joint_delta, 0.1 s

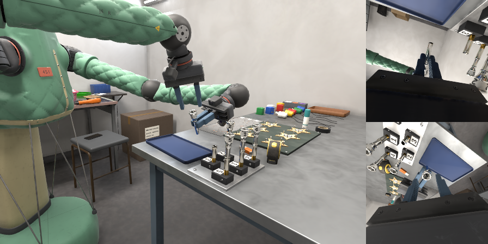R joints 109 54 -108 98 107 -65 126, 852 -296 990, 19 33 -93, -98 -2 -21, 44. L joints 72 -5 -58 42 122 -96 99, 871 -268 922, -64 -68 -36, 75 -66 -8, 11. Torso joints 573. Camera 926 -948 1106, -14 96 -26, 99 15 2

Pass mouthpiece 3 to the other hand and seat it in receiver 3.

R498500500498501500497500 L500500500500499500501489
